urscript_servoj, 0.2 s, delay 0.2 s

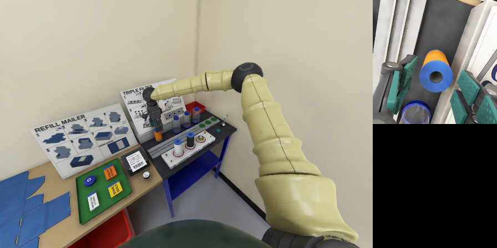R joints 109 23 63 89 109 72 -52, 804 -13 925, 0 0 -100, 93 37 0, 58. Torso joints 605. Base. Head -16 39. Camera 132 -24 1465, 75 -22 -63, -28 -96 0
servoj([1.9014, 0.3941, 1.0977, 1.5599, 1.8952, 1.2493, -0.9065])
rq_move(123)
set_torso([0.605])
set_base([0.000, 0.000, 0.0000])
set_head([-0.2859, 0.6790])

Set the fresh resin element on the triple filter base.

servoj([1.8757, 0.3895, 1.0829, 1.5593, 1.8731, 1.2209, -0.8997])
set_base([0.000, 0.000, 0.0002])
